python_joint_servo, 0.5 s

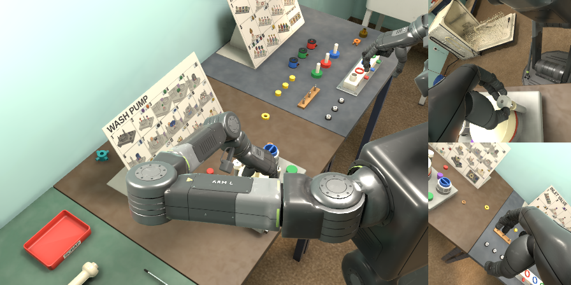R joints 59 64 -38 117 85 -80 6, 421 -249 1143, 0 0 -100, 76 65 0, 62, tips 15 9 124, 24 85 126, 6 85 125, -10 40 66, -22 39 60. L joints 83 60 -102 114 116 -63 -77, 305 189 965, -1 2 -100, 49 87 1, 18, tips 15 -29 124, 23 -62 125, 6 -61 125, -10 -43 56, -22 -42 51. Torso joints 389. Base. Camera -332 608 1927, 63 -28 -72, -41 -91 1
right.servo_j([1.029, 1.120, -0.668, 2.049, 1.477, -1.389, 0.106])
right.gripper.move(0.062)
right.move_thumb(0.015, 0.009, 0.124)
right.move_index(0.024, 0.085, 0.126)
right.move_middle(0.006, 0.085, 0.125)
right.move_ring(-0.010, 0.040, 0.066)
right.move_little(-0.022, 0.039, 0.060)
left.servo_j([1.442, 1.051, -1.776, 1.981, 2.031, -1.106, -1.351])
left.gripper.move(0.018)
left.move_thumb(0.015, -0.029, 0.124)
left.move_index(0.023, -0.062, 0.125)
left.move_middle(0.006, -0.061, 0.125)
left.move_ring(-0.010, -0.043, 0.056)
left.move_little(-0.022, -0.042, 0.051)
torso.move(0.389)
base.move(0.000, 0.000, 0.000)

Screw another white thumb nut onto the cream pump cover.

right.move_thumb(0.015, 0.008, 0.124)
right.move_ring(-0.010, 0.041, 0.065)
right.move_little(-0.021, 0.039, 0.059)
left.servo_j([1.429, 1.047, -1.779, 1.975, 2.023, -1.097, -1.358])
left.gripper.move(0.003)
left.move_thumb(0.016, -0.040, 0.121)
left.move_index(0.022, -0.057, 0.123)
left.move_middle(0.006, -0.057, 0.123)
left.move_little(-0.021, -0.041, 0.051)
